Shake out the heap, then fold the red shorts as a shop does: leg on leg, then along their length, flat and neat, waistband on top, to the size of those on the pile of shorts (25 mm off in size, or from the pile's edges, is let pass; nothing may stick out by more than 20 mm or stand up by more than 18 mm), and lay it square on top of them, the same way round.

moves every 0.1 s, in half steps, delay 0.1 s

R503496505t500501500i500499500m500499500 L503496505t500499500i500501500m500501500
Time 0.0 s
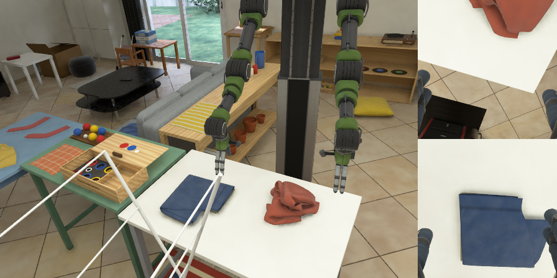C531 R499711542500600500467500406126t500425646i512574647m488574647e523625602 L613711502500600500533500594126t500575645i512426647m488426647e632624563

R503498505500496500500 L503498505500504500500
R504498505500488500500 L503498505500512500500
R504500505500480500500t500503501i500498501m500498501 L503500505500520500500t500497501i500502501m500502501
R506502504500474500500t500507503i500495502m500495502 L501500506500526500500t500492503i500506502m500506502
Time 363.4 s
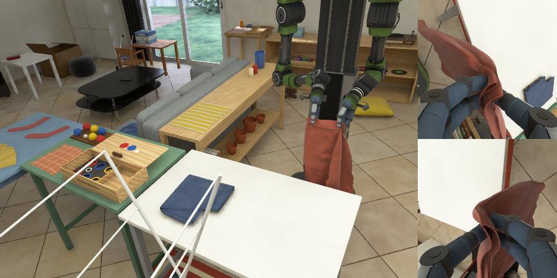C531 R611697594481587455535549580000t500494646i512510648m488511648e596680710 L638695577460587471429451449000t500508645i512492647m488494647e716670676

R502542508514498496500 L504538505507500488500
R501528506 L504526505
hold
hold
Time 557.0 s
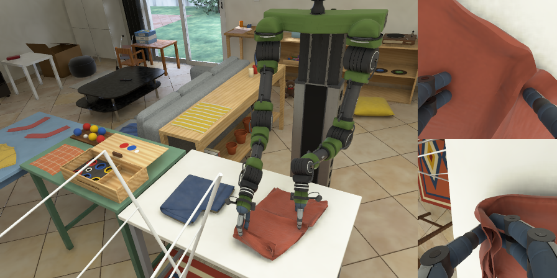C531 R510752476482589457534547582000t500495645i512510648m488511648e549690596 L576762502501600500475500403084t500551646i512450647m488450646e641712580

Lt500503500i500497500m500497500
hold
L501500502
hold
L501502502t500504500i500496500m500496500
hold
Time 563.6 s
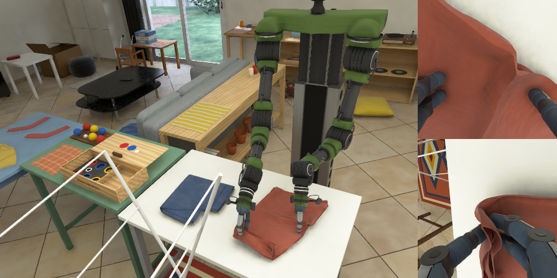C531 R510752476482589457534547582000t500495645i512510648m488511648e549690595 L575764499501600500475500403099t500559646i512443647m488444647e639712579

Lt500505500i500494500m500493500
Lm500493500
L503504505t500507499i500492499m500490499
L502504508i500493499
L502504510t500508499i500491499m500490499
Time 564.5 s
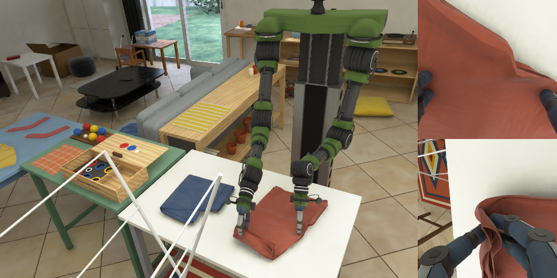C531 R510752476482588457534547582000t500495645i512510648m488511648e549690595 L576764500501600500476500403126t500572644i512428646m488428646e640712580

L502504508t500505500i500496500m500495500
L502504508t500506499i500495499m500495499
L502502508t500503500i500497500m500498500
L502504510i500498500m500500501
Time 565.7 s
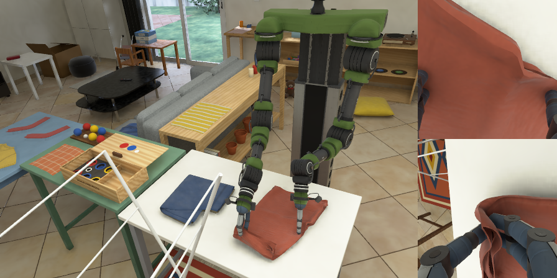C531 R510752476482589457534547582000t500495645i512510648m488511648e549690595 L576764503501600500475500403126t500577645i512424646m488424646e641713581

Lt500495501m500504501
Li500503500m500504501
Li500504500m500504501
Lm500504502
Li500503501
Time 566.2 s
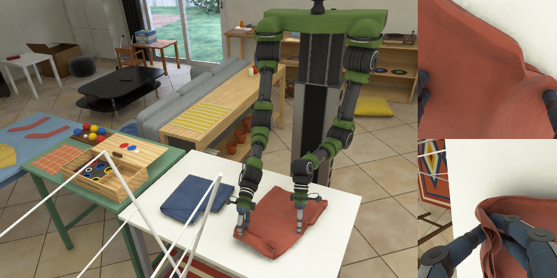C531 R510752476482589457534547582000t500495645i512510648m488511648e549690595 L576764503501600500475500403126t500575645i512426646m488426646e641713581

L501498502t500496502i500503502m500505502
L501490502
L502474504t500495501i500505501
L502458504t500493502i500505502m500505502
L502444504t500483504i500513503m500513503
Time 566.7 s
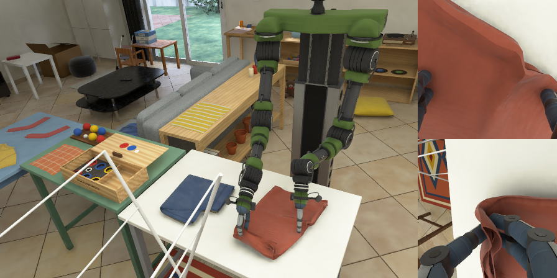C531 R510752476482589457534547582000t500495645i512510648m488511648e549690595 L576763503501600500475500403124t500571646i512430647m488429648e641713581

L501438502496500502500t500471504i500523504m500523504
L500438500493502503500t500468502i500525503m500525503
L497440493486502504500t500510495i500494496m500494496
L494444483483504506500t500516496i500488496m500488496
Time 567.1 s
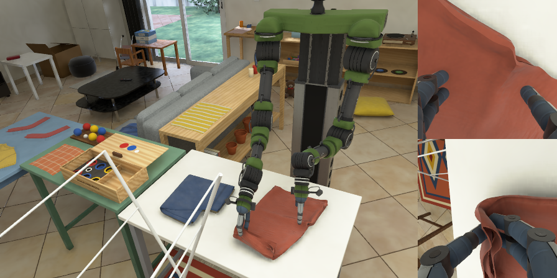C531 R510752476482589457534547582000t500495645i512510648m488511648e549690596 L576754503500600498475498403072t500541650i512452651m488452651e641713582

L489446472478504506500t500505498i500496498m500496498
L485448458477504507500t500504499i500496499m500496499
L481450445477504507500t500493500i500505500m500505500
L478452433477504507500t500504498i500499498m500499498
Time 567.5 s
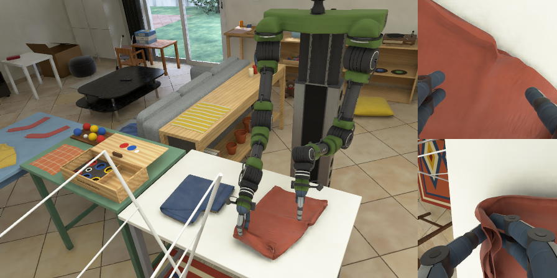C531 R510752476482589457534547582000t500495645i512510648m488511648e549690595 L575745498496599487473487405097t500556647i512442648m488442648e641713581

L475458423477504507500t500501498i500500498
L472464416477504507500t500502499i500502499m500501499
L470472412478504506500t500497500i500504500m500504500
L468476409479504507500t500496500i500505500
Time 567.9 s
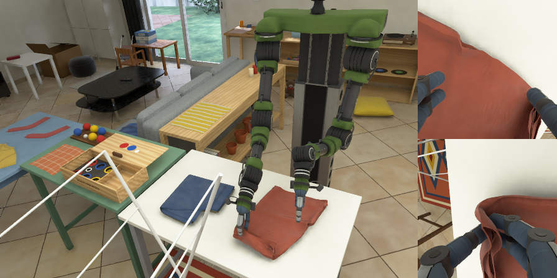C531 R510752476482589457534547582000t500495645i512510648m488511648e549690595 L571740487493597477472476407096t500556646i512443647m488443647e638711577

L469484411481504507500i500505500m500504500
L471488414483504506500t500496500i500505500m500504500
L478492433486502504500m500504500
Lt500496500i500504500
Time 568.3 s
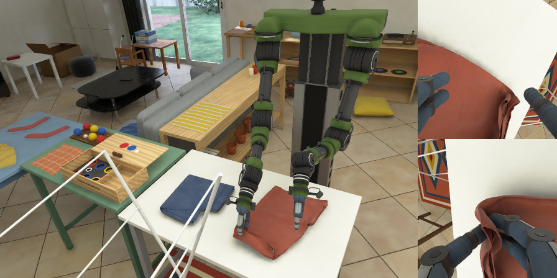C531 R510752476482589457534547582000t500495645i512510648m488511648e549690596 L565737471489594467471465411085t500551646i512450647m488448647e632707569

L494498483t500487499i500510500m500510500
L498498496t500496500i500504500m500503500
Lt500504500i500497500m500499500
hold
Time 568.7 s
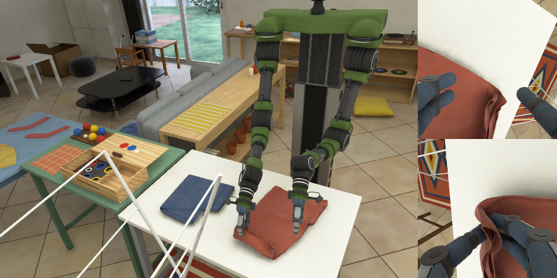C531 R510752476482589457534547582000t500495645i512510648m488511648e549690596 L564737467488593464471463412071t500544646i512456647m488454647e632706568

hold
hold
L488498499502504499500t500496500i500505500m500504500
L473496495505506497500i500505500
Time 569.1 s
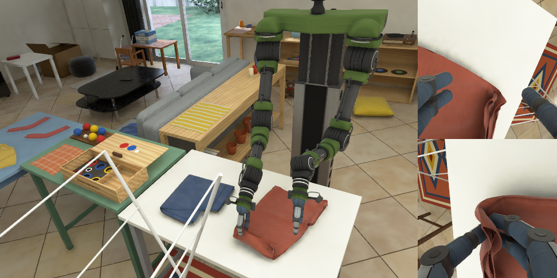C531 R510752476482589457534547582000t500495645i512510648m488511648e549690596 L564737467488593464471462412082t500550646i512451647m488451647e632706568

L458494491509508496500t500496500i500505500m500504500
L450492488511508495500t500497500
L444492489514508496500t500487498i500510499m500509499
L440490486515510495500t500496500i500504500m500503500
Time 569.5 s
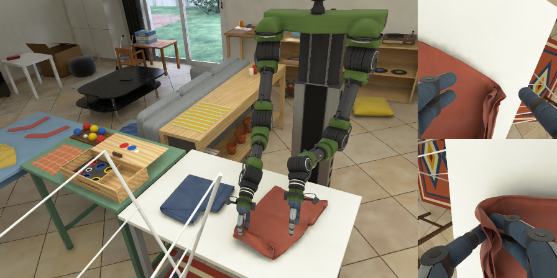C531 R510752476482589457534547582000t500495645i512510648m488511648e549690596 L558736466489594469467467411072t500545646i512457647m488456647e626702562

L437490488515510495500t500502500i500499500m500499500
L436490486514510493500m500497500
L437492488514510493500
L441492488513510494500i500498500
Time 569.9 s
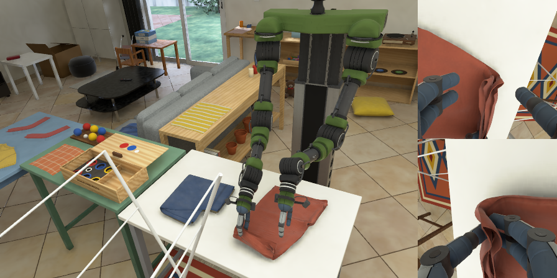C531 R510752476482589457534547582000t500495645i512510648m488511648e549690596 L549736464490597477462475411068t500543645i512459646m488458647e620695557

L447492490514510496500
L456492490512508497500
L471494494
L484496499
